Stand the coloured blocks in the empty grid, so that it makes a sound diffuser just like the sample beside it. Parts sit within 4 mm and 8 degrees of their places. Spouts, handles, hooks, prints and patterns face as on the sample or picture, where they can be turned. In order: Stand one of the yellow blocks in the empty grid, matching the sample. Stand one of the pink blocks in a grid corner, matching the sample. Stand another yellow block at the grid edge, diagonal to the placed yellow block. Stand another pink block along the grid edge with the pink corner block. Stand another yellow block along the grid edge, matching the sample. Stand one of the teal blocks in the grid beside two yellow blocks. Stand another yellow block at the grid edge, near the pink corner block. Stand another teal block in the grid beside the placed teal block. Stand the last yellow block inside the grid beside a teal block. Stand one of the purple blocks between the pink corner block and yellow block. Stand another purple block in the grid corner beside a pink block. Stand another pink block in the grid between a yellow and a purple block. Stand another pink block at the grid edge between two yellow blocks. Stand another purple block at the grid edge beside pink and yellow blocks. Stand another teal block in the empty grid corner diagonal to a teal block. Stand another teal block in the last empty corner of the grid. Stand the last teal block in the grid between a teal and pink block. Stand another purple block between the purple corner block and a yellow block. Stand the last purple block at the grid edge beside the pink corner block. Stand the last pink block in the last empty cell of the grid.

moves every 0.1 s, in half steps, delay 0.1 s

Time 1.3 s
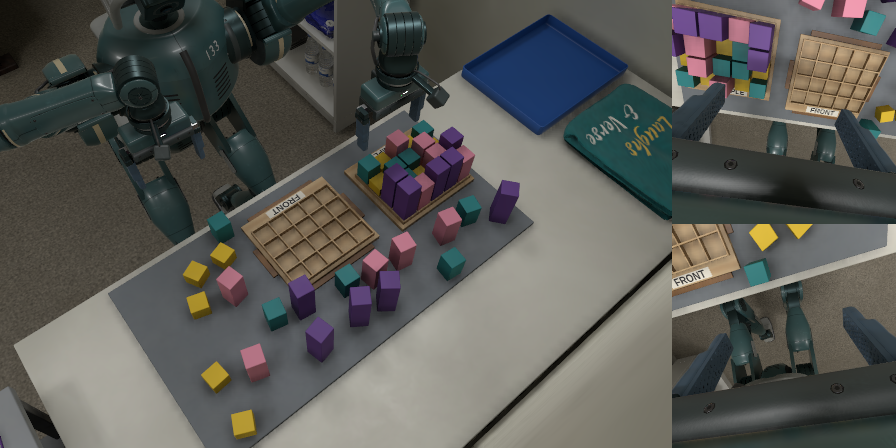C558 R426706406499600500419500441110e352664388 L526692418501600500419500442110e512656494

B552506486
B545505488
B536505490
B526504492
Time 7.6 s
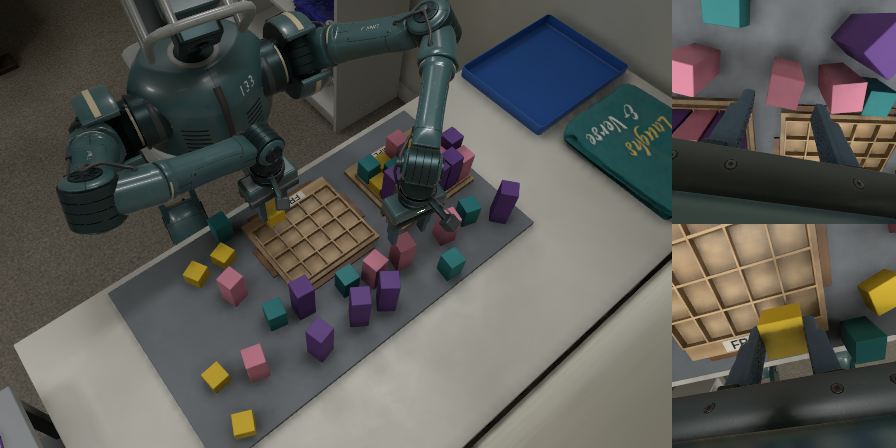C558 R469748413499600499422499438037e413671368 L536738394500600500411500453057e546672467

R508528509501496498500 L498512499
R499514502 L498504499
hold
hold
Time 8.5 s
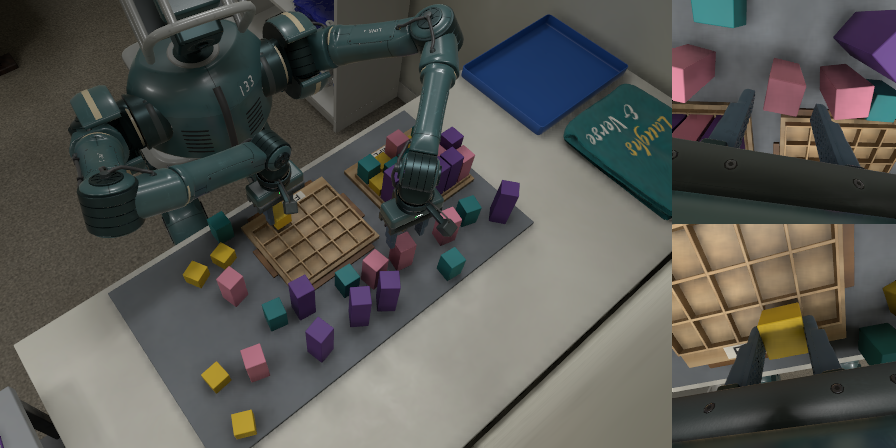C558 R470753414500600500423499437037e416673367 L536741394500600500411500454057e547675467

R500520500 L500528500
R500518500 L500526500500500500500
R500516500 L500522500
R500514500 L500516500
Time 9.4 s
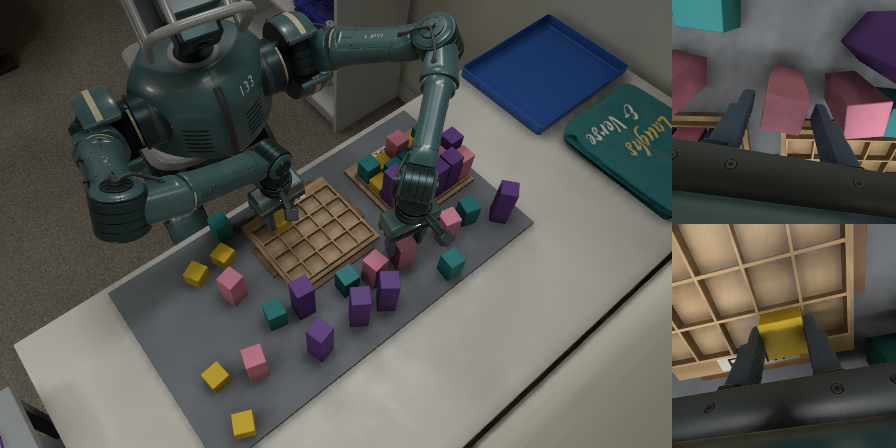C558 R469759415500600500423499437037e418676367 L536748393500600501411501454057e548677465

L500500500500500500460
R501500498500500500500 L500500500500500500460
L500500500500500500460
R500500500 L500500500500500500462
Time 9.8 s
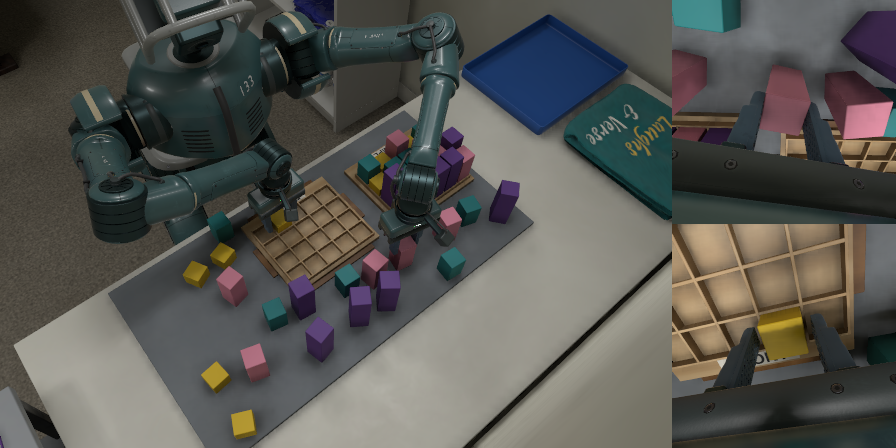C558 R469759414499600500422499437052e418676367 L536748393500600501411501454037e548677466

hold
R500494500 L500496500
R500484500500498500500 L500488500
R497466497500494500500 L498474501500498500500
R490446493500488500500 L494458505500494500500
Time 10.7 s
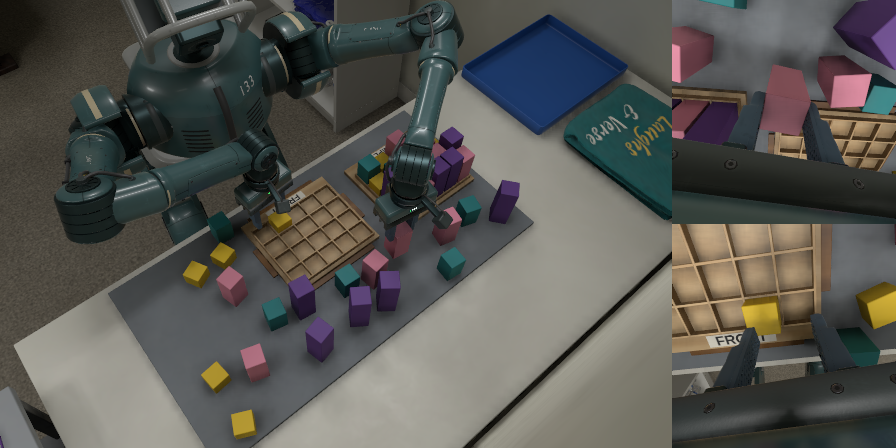C558 R460748408500600500433500426052e400673362 L529736398500600500415500447037e546670471

R420524444499478502500e400528473 L436508548500486500500e498486522
R432522453499480502500e413528483 L447512539502488501500
R446518464499484502500e429522492 L461510528502492501500
R465512475499490502500 L476506518500496500500
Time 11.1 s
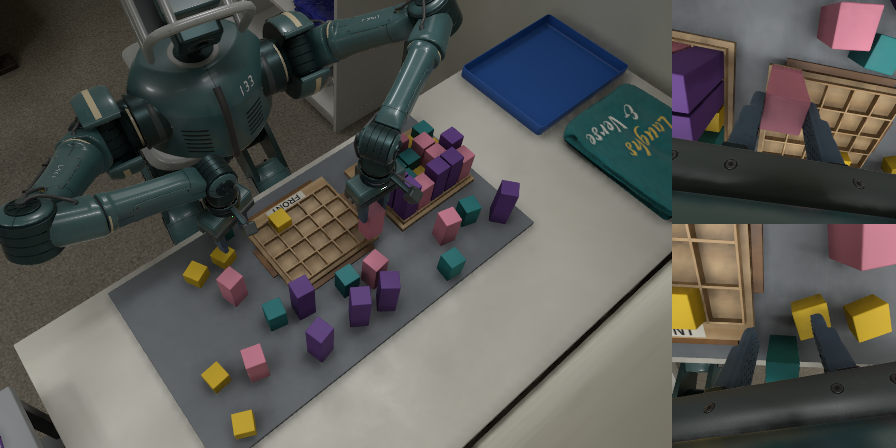C558 R444752396500600500446500416052e380679358 L516737407501600500421501439037e546668475

R483506487 L487504509500498500500
L495502503
R498500499500500500500
hold
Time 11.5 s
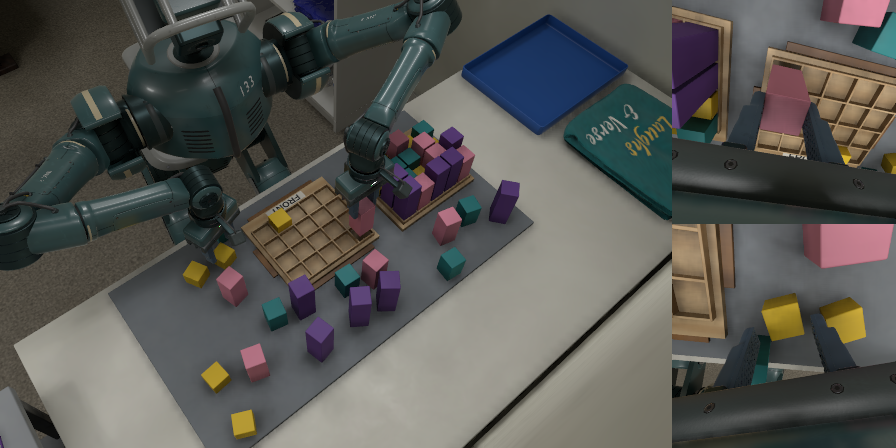C558 R440753394499600500449500414052e376680358 L514738409501600500422501438037e546667475

hold
R500504500500498500500 L502506501499498502500
R500510500 L502514501
R502518501500498500500 L501518498
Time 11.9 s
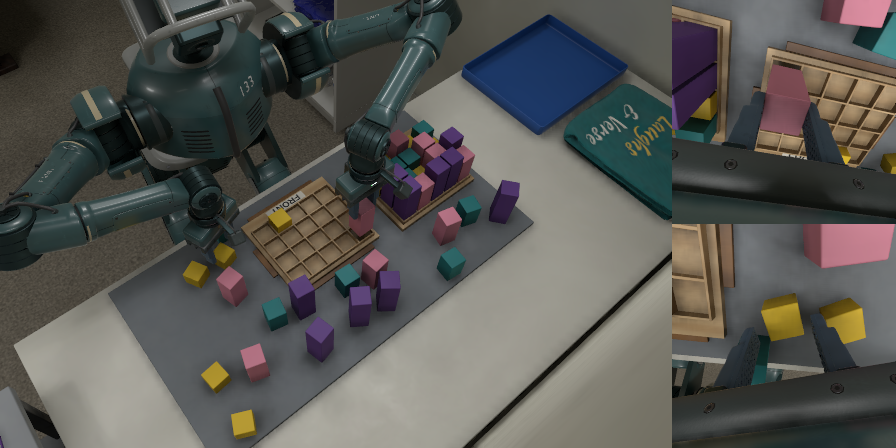C558 R440754394499600500450500414052e376680358 L514739409500600500422500437037e546668475

R502522501 L501520498
R500526500 L500520500
R500526500 L500518500
R500522500 L500514500
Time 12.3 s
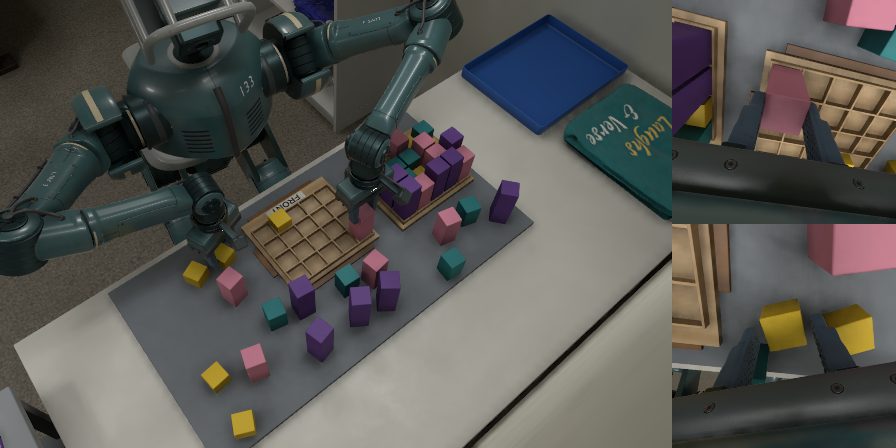C558 R440760394499600500450500413052e378683356 L514744409500600500422500437037e547670474

R500514500 L500512500
R500508500
L500502500
hold
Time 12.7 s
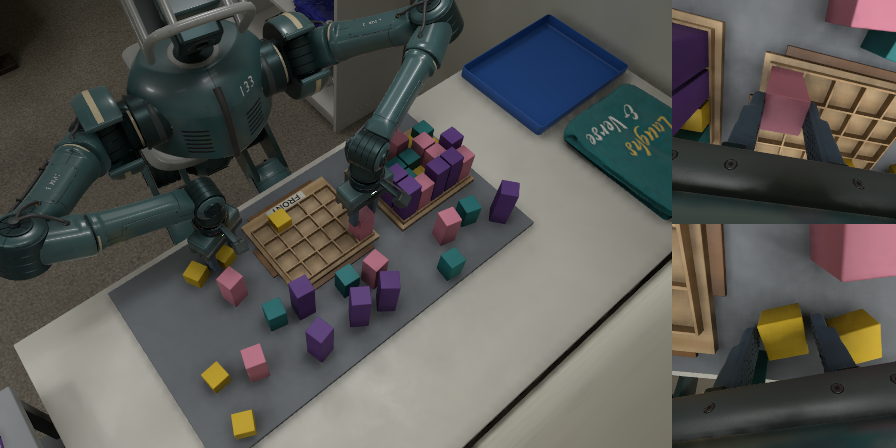C558 R440762394500600500450500413052e379684356 L514745409500600500422500437037e547671473

hold
R500498500500500500460 L500502500500500500520
R500498500500500500460
R500500500500500500460
R500500500500500500460
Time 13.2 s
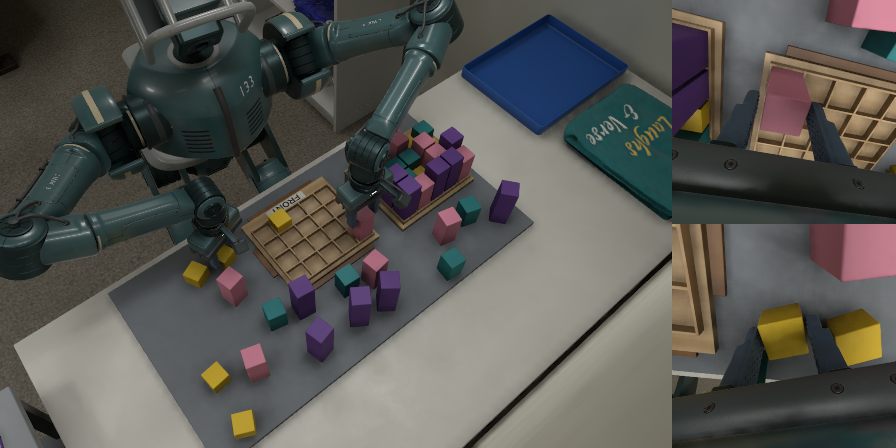C558 R440762394500600500450500413038e379684356 L514746409500600500422500437057e547671473

R500500500500500500490
R500500500500500500490
R500494500500500500490 L500494500
R502484501 L500482500
R512466501500506500500 L503464490500498500500e491482502
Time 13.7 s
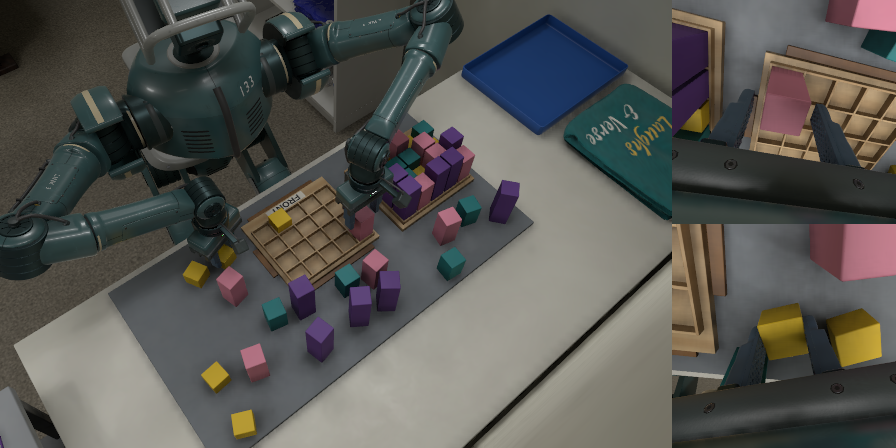C558 R440761394499600500450500413037e379684356 L514745409500600500422500437057e547671473

R529448506500516500500 L507446477500494500500
R555446512500524500500e550460514 L512454451500490500500
R580456517500532500500e579462516 L520482423500488500500
R591468518500532500500e588472519 L522508409500488500500
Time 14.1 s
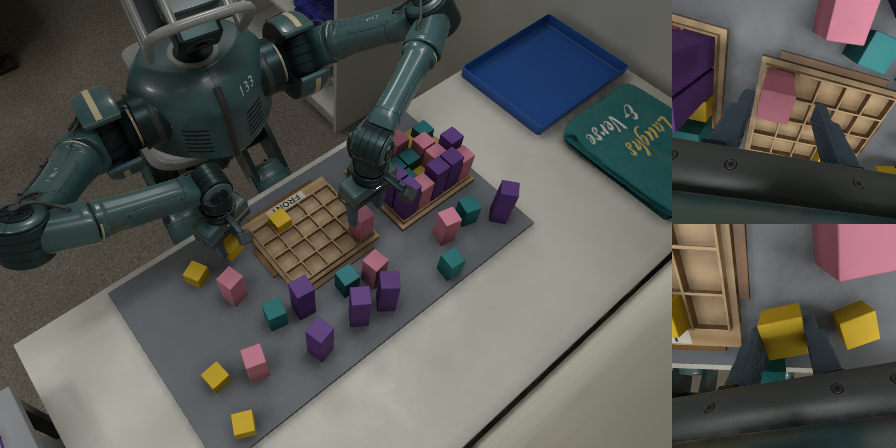C558 R449751396499600500438499421037e389676359 L516735401500600500426500433057e543667467

R585480516500528500500e582482519 L520522416500490500500
R569486514501522498500e563490518 L515522434501492498500
R547492509501516498500 L511518455499494498500
R524496505501508498500 L505510476498496499500
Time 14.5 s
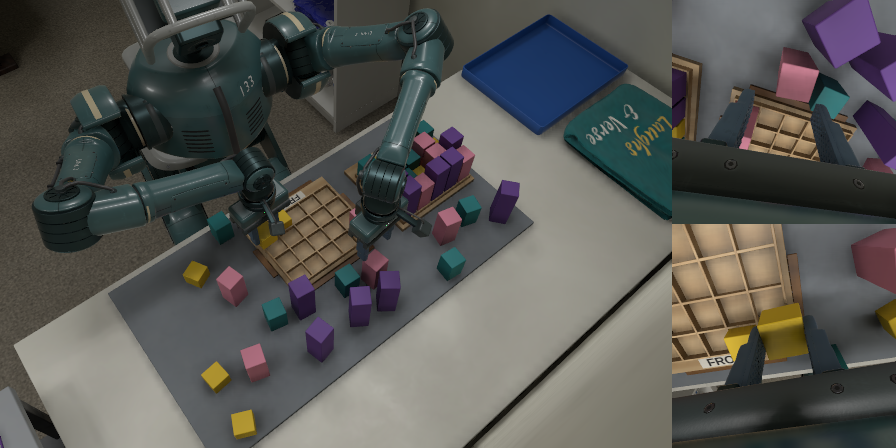C558 R466746399499600500424499435037e404673363 L520739385500600501431501428057e539671455

R508498502 L502504492
R502500501500500500500
hold
hold
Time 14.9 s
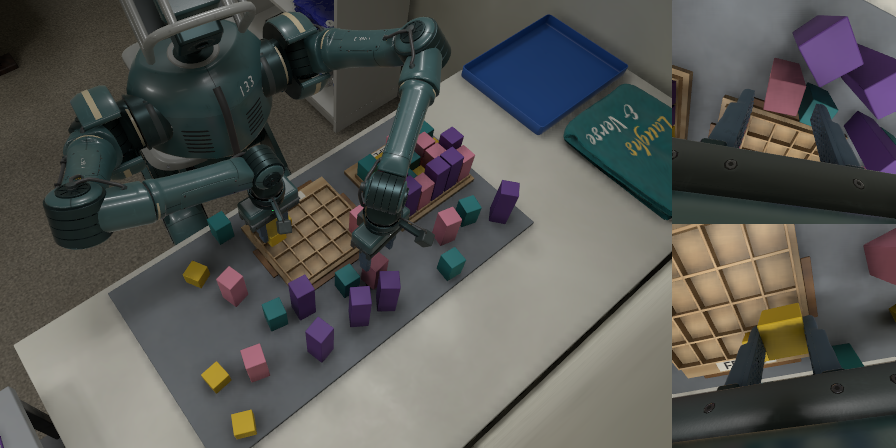C558 R468746400499600500423499437037e405673363 L521740383500600500432500427057e539671454

R498508499 L500502500
R498516499 L500506500500502500500
R500530500 L500512500
R500540500 L502518501500502500500
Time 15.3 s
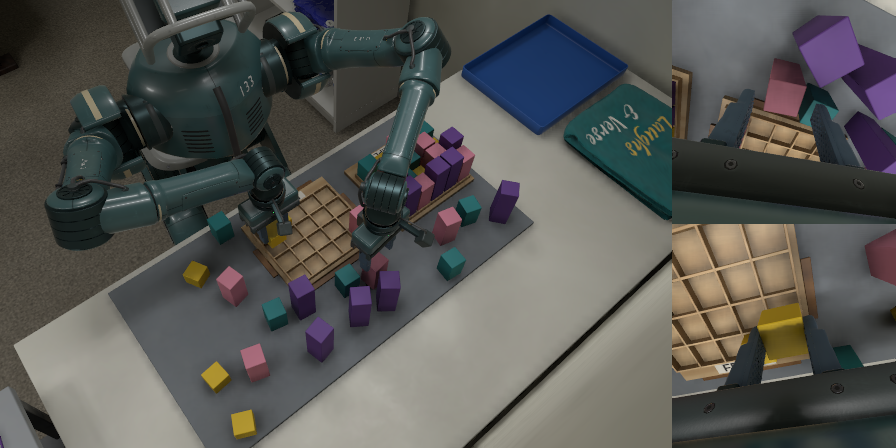C558 R468749400499600500423499437037e405675362 L521741383500600500431500427057e539672454

R500536500 L502520501
R500526500 L501520498
R500520500 L498520499
R500518500 L500520500
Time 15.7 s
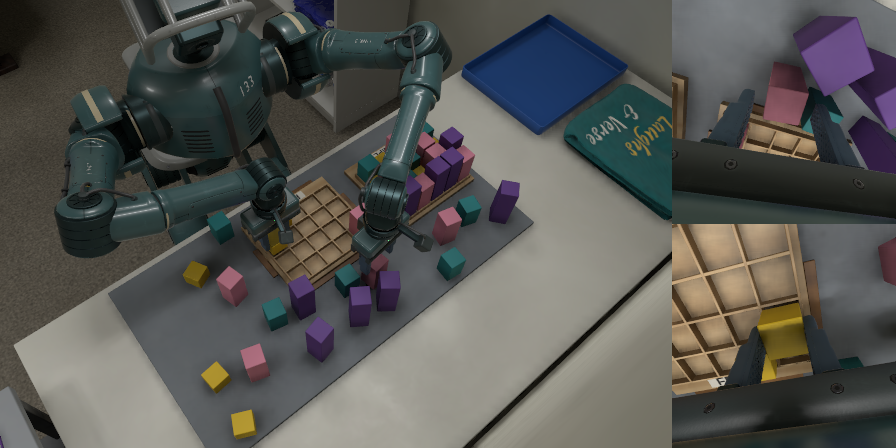C558 R468755400499600500423499436037e407678362 L521745383500600500431500428057e540673453

R500516500 L500516500
R500514500 L500512500
hold
R500502500
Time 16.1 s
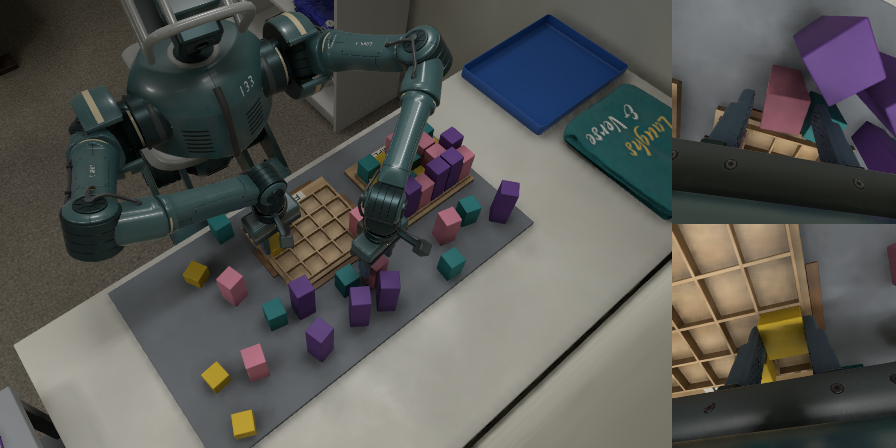C558 R468759400499600500423499436037e408680361 L521748383500600500431500428057e540675453

hold
hold
R500502500500500500520 L500500500500500500460
L500500500500500500460
L500500500500500500460
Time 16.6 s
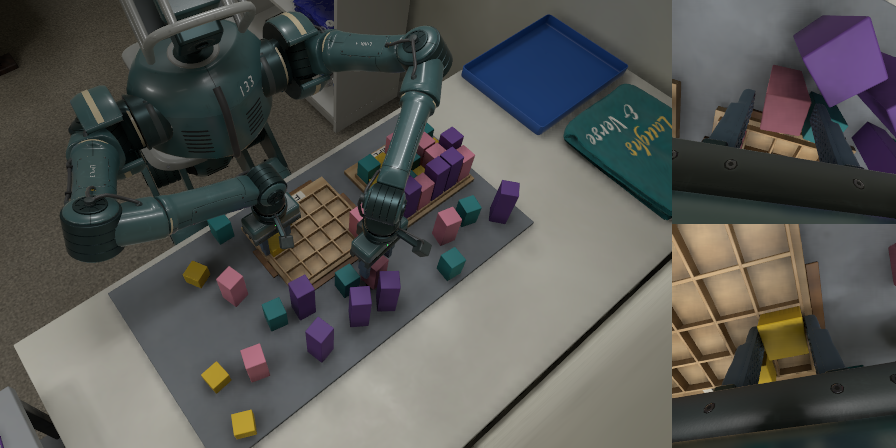C558 R468759400499600500423500436050e408680361 L521748383500600500431500428047e540675453

L500500500500500500460
L500500500500500500462
hold
R500490500 L500494500
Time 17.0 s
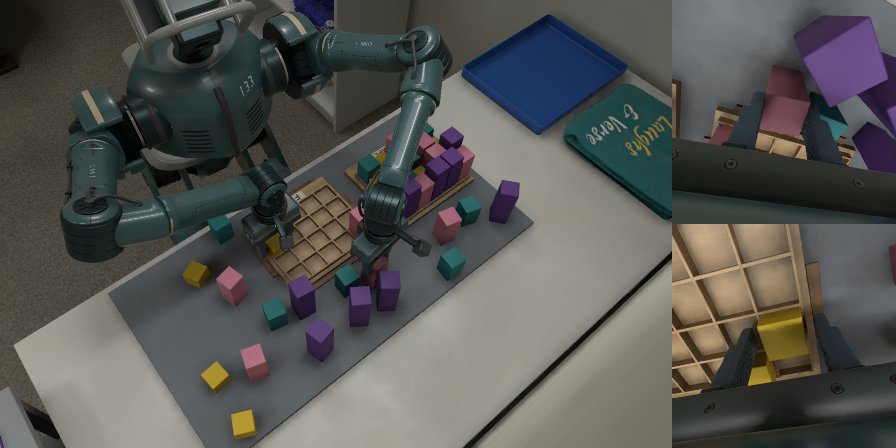C558 R468759400499600500423499436057e408680361 L521748383500600500431500428037e540675453

R498476499e493482504 L500484500
R491454495500494500500e480474505 L498466499498502499500
R479430492500484500500e460472501 L496446501498504499500
R459422484500480500500e438474497 L484428504500504500500
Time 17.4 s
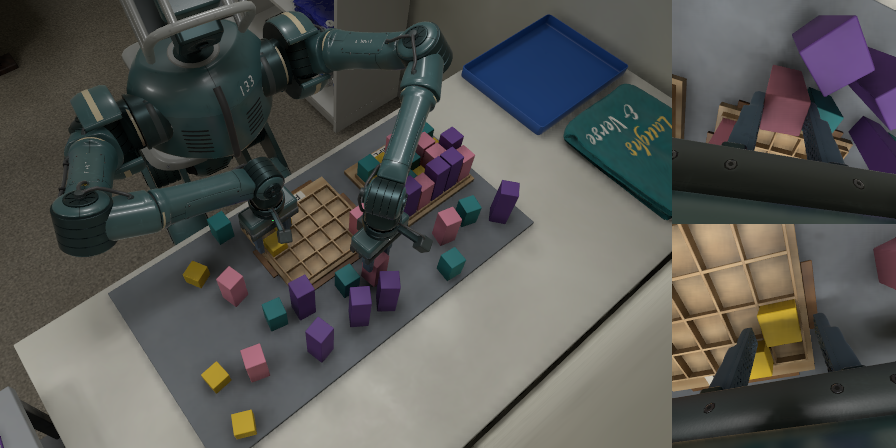C558 R466749399500600500426500432057e403675362 L520741383501600499430500429037e540672454

R434432475500478500500e414480494 L469414506502506501500
R416454467500476500500e398496491 L445424509500508500500
R407478463500476500500e390514491 L420452517500508500500
R403498460499476502500e385528494 L407484521500506500500
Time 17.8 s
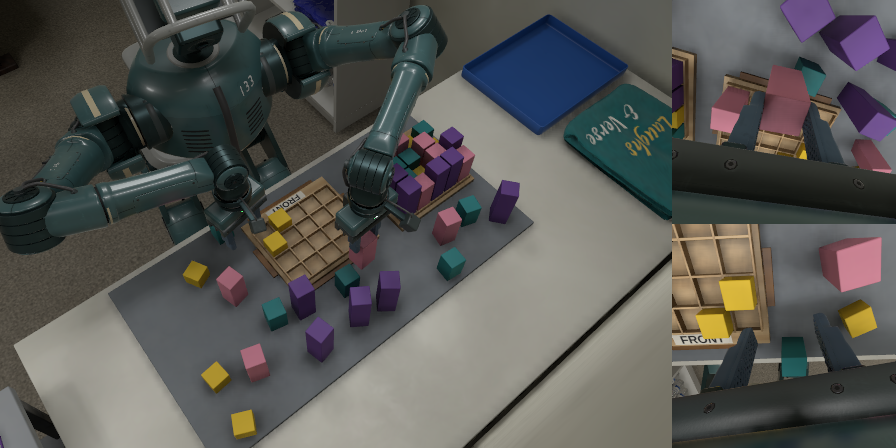C558 R449738392500600500440500420057e381674360 L509726385500600499426500433037e535664455

R403516460499476502500e387540501 L403516520502506501500e470480483
R412538464499476502500e399548504 L418538516502508501500
R431558472499478502500e424552503 L445550511500506500500
R455562483499482502500e452546501 L469550508499504502500
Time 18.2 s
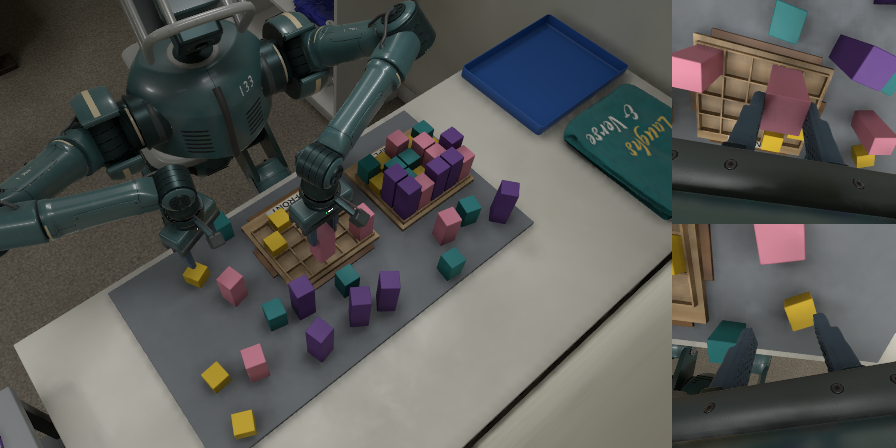C558 R430746384500600500455500411057e359684360 L491733389501600500423501436037e530662451

R479550492500488500500e479528500 L487536502
R494530498500492500500 L498520501
R498512499
hold
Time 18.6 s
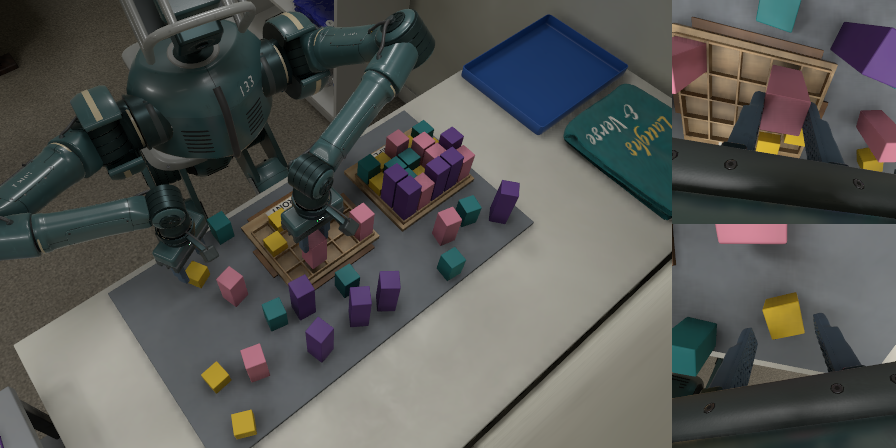C558 R427753383500600500461500408057e356688360 L490738389500600500422500437037e530664449

hold
R502504499 L501506498
R502510499 L501512498501502498500
R500518500 L501516498
R500522500 L500518500
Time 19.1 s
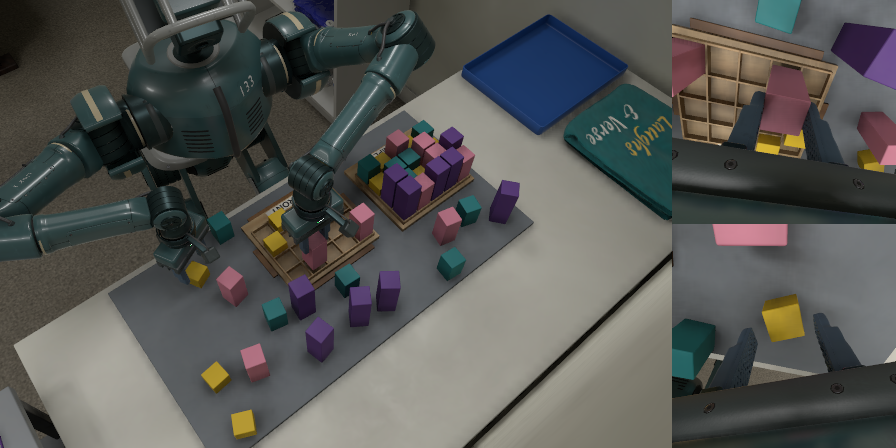C558 R427755383500600500461500408057e356689360 L490740389501600500422501438037e530664448

R500526500 L499520502
R500528500 L500518500
R500522500 L500516500
R500514500 L500514500
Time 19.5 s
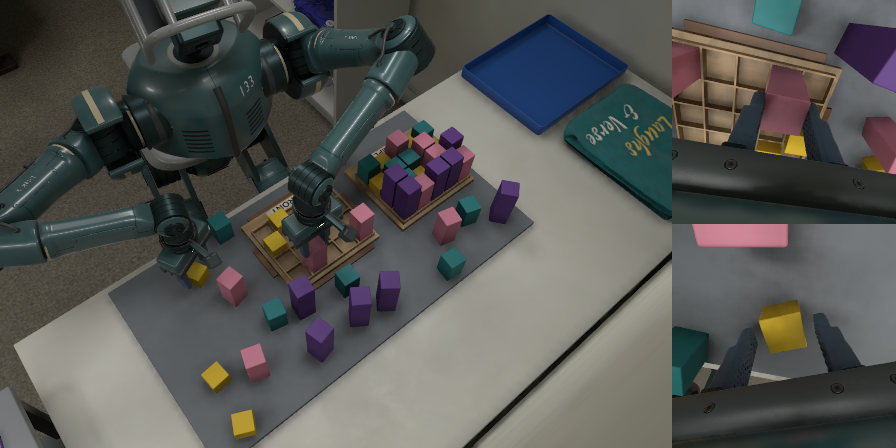C558 R427761383500600500461500408057e357692359 L490744389501600500422501438037e530666447

hold
R500502500 L500502500
hold
hold
R500500500499502502460 L500500500500500500520
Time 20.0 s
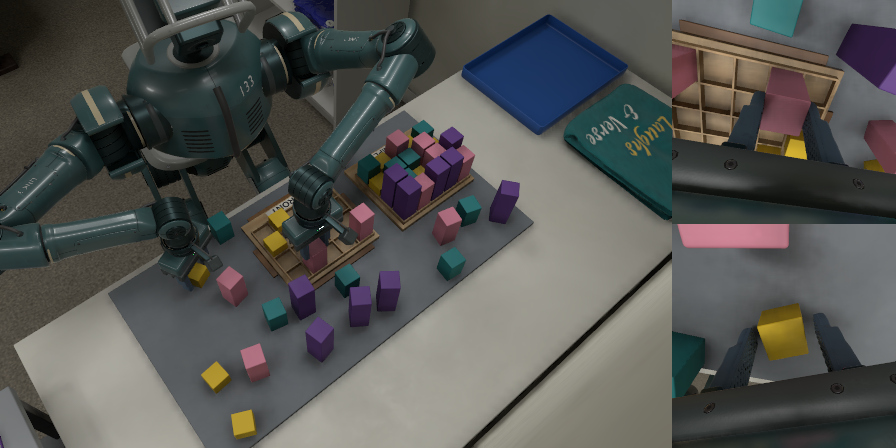C558 R427762383500600500461500408057e357692359 L490746389501600500422501438037e530667447

R500500500499502502460
R501500498500500500460
R501500498500500500460
R500500500500500500490
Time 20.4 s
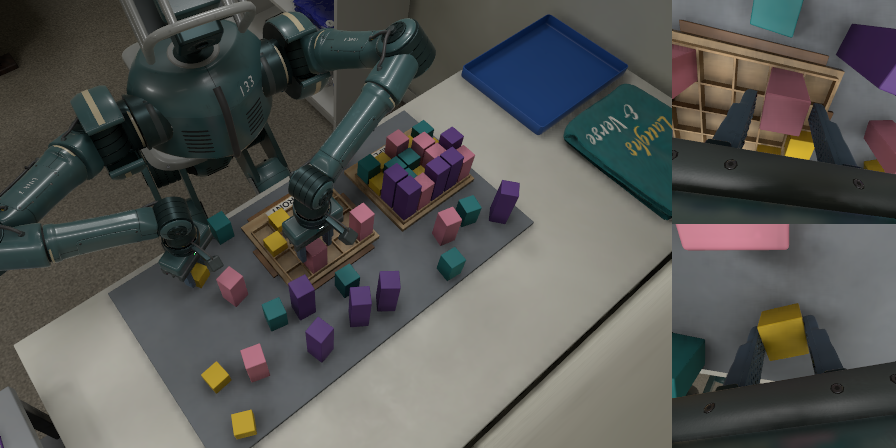C558 R427762383499600500460499408038e358692359 L490746389501600500422501438057e530667447

R500500500500500500490
R500494500500500500490 L500496500
R500486500 L500488500
R503468503500502500500 L504474499
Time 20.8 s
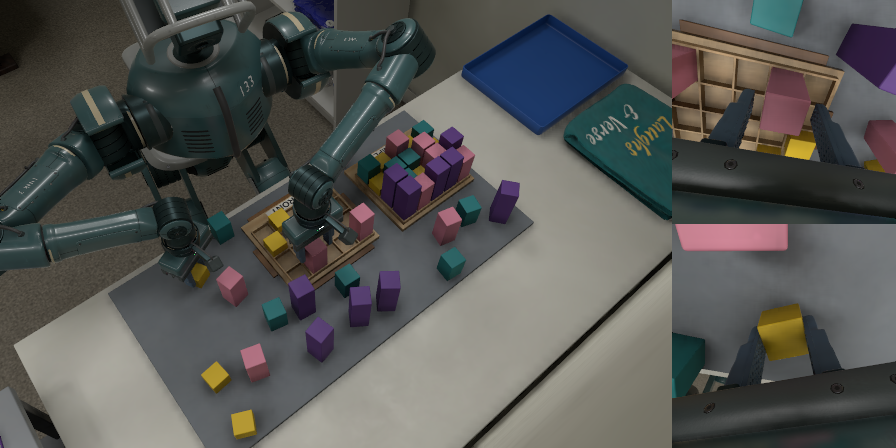C558 R427761383499600500460499408037e358691359 L490745389501600500422501438057e530666447

R508450507500506500500e503470505 L510460501
R520436516500510500500e520458504 L527454500500502500500
R539428530500514500500e546452499 L554456499
R558434544502516501500e573446498 L577472499500504500500
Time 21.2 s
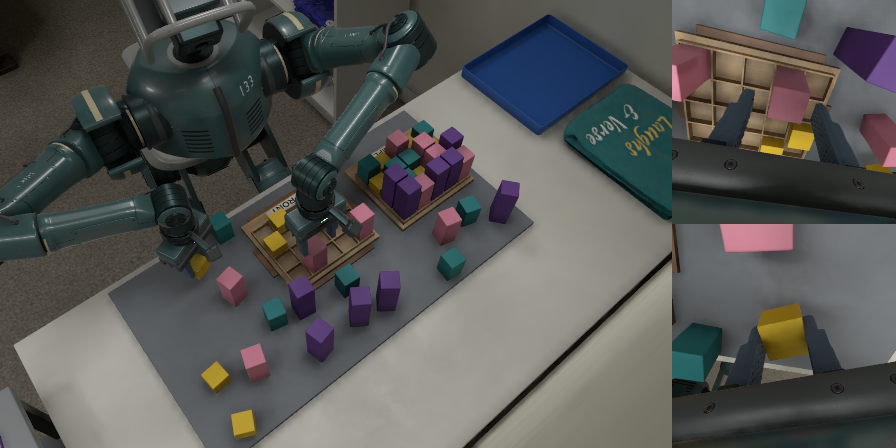C558 R431749386499600499455499411037e363683359 L494736389501600500421501438057e533664452

R572454554502516501500e596446501 L592498499500504500500
R580474561500516500500e608454502 L598516499500504500500
R586488564501516498500e616462510 L601522498500504500500
R586500564501516498500e615472519 L599522497500504500500
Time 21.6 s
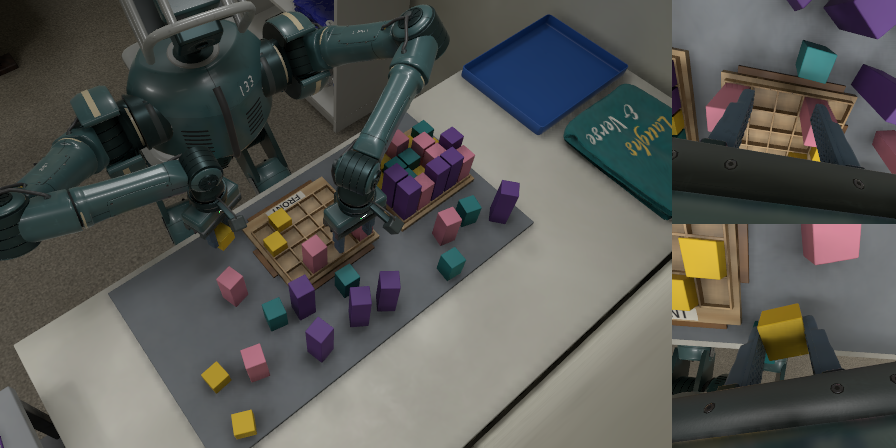C558 R447740398498600500444499417037e386672361 L515736389501600500419501441057e541669459

R586506564501518498500e615480527 L598522499500504500500
R586512564501518498500e611488534 L598520499
R586512564501516498500e605494541 L598520499500504500500
R586514564501516498500e601498546 L596520499
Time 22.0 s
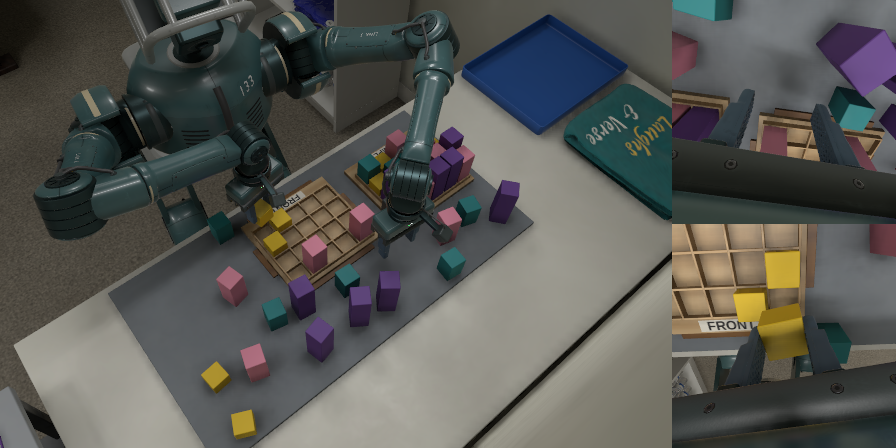C558 R466742412499600499434499425037e412669368 L536741388500600500418500443057e546676462

R584518562501516498500e594504550 L592520497499504498500
R574526555501516498500e580510546 L582518499
R555534539501512498500e560516536 L565514500500502500500
R535534523501508498500 L546510499500502500500e507522496
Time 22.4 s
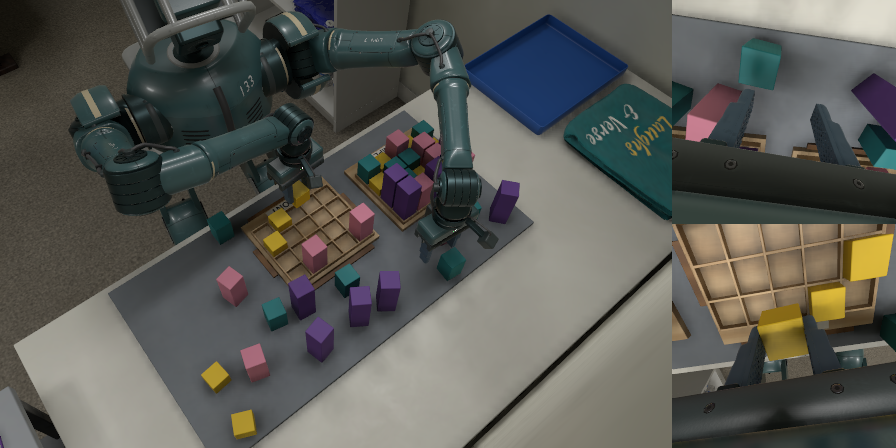C558 R481746424499600500426499433037e427670376 L554744388500600500416500445057e548680463

R516530511500506500500 L530506498e507520498
R504518501500504500500 L515502498e502510499
R501508498 L506500500e501504498
L500500500e500500500
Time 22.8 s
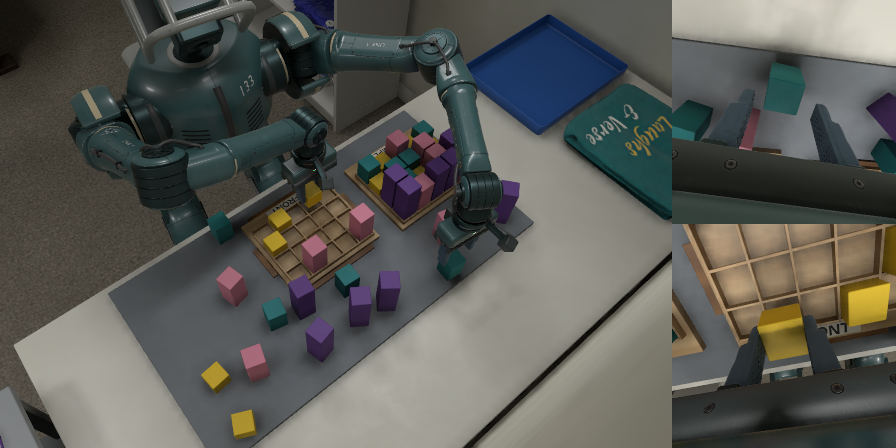C558 R486752428499600500423499437037e433673380 L562746388500600500416500446057e549684462

Le502502501
hold
hold
R500506500 L498504499
